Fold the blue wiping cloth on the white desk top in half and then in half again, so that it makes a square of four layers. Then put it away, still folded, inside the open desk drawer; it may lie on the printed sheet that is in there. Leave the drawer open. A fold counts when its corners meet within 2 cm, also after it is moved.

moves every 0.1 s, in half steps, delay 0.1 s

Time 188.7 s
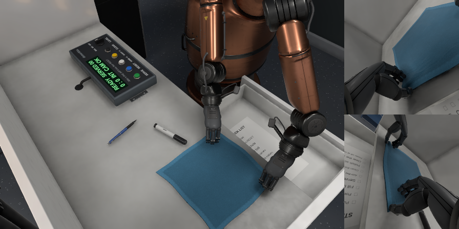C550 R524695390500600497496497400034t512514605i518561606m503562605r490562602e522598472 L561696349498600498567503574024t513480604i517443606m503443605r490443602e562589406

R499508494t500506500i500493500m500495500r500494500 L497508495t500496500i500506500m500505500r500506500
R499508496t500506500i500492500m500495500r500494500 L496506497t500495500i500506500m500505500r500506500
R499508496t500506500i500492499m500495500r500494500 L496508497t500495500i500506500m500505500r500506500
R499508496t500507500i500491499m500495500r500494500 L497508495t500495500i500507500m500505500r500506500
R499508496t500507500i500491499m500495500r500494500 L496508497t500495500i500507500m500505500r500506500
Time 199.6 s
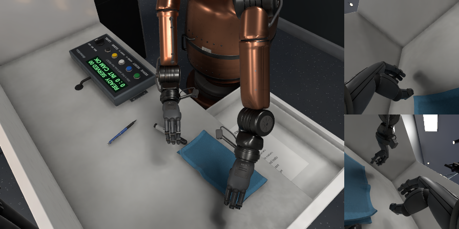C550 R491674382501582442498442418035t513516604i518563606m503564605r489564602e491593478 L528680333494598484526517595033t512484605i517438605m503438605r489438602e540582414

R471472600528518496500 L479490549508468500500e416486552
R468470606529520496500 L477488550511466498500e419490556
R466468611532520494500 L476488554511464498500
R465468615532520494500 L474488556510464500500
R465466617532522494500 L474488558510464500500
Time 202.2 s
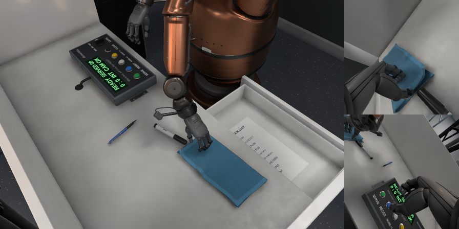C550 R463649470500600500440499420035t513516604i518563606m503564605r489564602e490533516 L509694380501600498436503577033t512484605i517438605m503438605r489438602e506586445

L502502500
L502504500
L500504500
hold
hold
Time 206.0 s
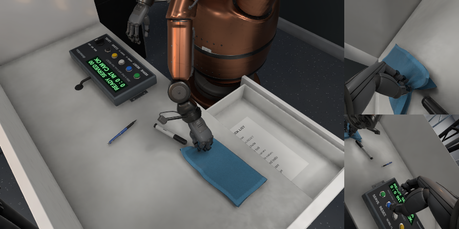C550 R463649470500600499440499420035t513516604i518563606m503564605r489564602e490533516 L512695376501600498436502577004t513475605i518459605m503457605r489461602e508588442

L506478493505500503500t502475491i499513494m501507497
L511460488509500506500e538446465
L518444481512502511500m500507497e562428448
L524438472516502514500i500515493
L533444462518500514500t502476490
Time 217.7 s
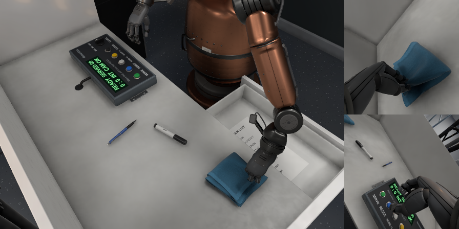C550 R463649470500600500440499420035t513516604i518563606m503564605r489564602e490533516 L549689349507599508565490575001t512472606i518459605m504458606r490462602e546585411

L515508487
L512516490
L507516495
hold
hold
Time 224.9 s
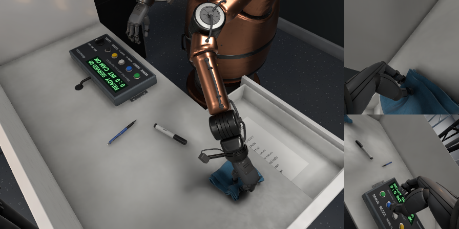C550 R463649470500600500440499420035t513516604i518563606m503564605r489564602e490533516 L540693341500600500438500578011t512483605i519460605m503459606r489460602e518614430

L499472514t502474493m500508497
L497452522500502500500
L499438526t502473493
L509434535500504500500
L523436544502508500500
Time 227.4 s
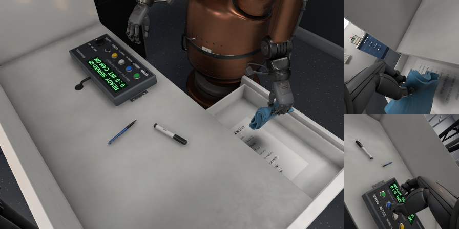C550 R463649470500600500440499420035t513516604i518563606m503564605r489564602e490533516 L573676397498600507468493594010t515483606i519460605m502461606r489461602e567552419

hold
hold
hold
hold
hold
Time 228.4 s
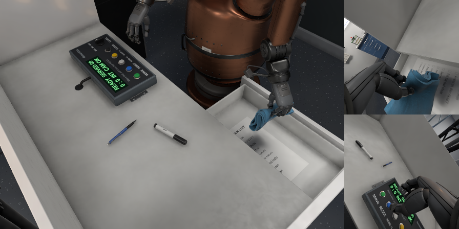C550 R463649470500600499440499420035t513516604i518563606m503564605r489564602e490533516 L574682397498600505468495595010t515483606i519460605m502461606r489461602e566559415

L508586502493498496500
L510586500491498496500
L511578494487500495500
L513566478483500494500
L515554466477500493500
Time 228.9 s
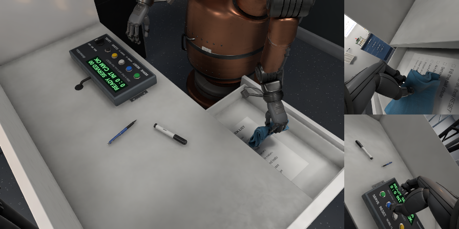C550 R463649470500600500440499420035t513516604i518563606m503564605r489564602e490533516 L577704395502600494467507594010t515483606i519460605m502461606r489461602e562586407

L516544463473500490500t500473492
L514538462473500490500
L512534464471500490500
L513532468470500489500
L511526476473500490500
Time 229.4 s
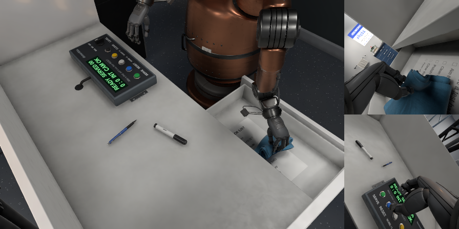C550 R463649470500600500440499420035t513516604i518563606m503564605r489564602e490533516 L581715384511594468469533589009t514482605i519459605m502460606r489461602e559607407

L508518483481500492500
L502508490491500496500
L501500496496500499500t500474493
hold
hold
L500500502
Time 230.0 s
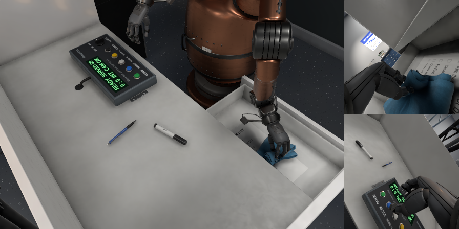C550 R463649470500600500440499420035t513516604i518563606m503564605r489564602e490533516 L582718382514591460470542586009t514481606i519459605m502460606r489461602e559613408

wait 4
Lt500477494i498509496m502504497r500498501
Lt499489497i500493501m501492500r499490501
Lt498503499i499479501m501477500r499472502
Lt498509499i499479500m501477499r500477500
Lt498512499i498480498m502483498r501482499
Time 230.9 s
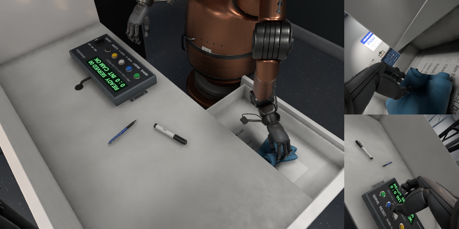C550 R463649470500600500440499420035t513516604i518563606m503564605r489564602e490533516 L582718382514591460470542586029t513483605i519442607m503441607r488440604e559613408

Lm501490498
Lt500503500i499495499r501496499
hold
Li500501500
Lr500499500
Lm500501500
hold
L502490500504500501500
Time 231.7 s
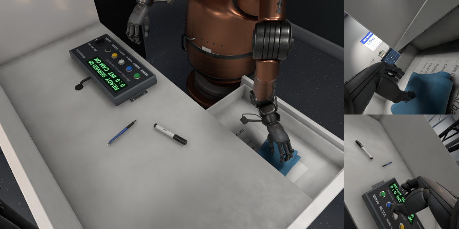C550 R463649470500600500440499420035t513516604i518563606m503564605r489564602e490533516 L582718382514591460470542586046t513490604i518432605m504432605r490431602e559614408

L502474500509500504500
L498456498513500505500
L496442497517502506500
L497432495519502506500
L493424492521500508500
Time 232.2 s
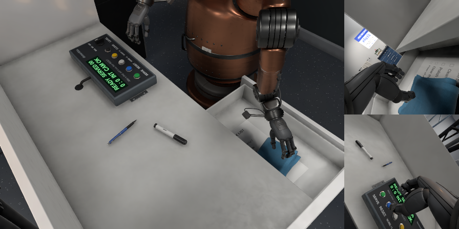C550 R463649470500600500440499420035t513516604i518563606m503564605r489564602e490533516 L581705381510596472469529591045t513490604i518432605m504432605r490431602e561595406

L490420490523500509500
L490414490525500509500
L488408487527500510500
L488406487527500510500
L490416490523500507500
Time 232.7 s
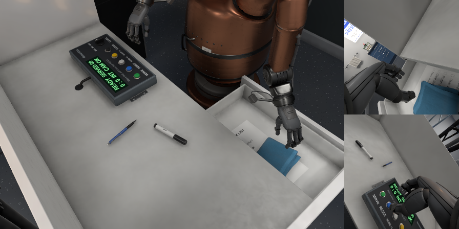C550 R463649470500600500440499420035t513516604i518563606m503564605r489564602e490533516 L579684379502600493468507594045t513490604i518432605m504432605r489431602e566561414

L492436490519500506500
L495460493511500504500
L498482498
L500498500502500500500
hold
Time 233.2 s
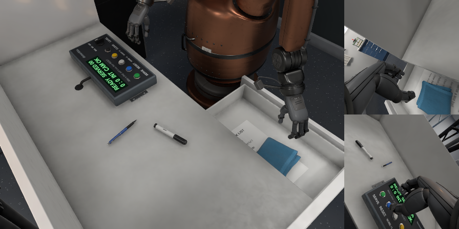C550 R463649470500600500440499420035t513516604i518563606m503564605r489564602e490533516 L577672378498600505467495594045t513490604i518432605m504432605r489431602e568551420

L500500500
hold
hold
hold
hold
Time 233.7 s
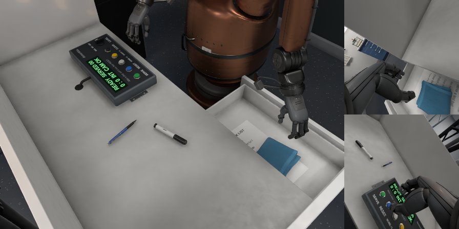C550 R463649470500600500440499420035t513516604i518563606m503564605r489564602e490533516 L577672378498600505467495594045t513490604i518432605m504432605r489431602e568551420

hold
hold
hold
hold
hold
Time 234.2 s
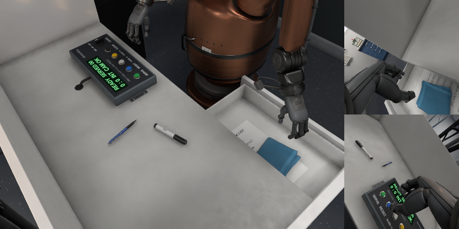C550 R463649470500600500440499420035t513516604i518563606m503564605r489564602e490533516 L577672378498600505467495594045t513490604i518432605m504432605r489431602e568551420

done
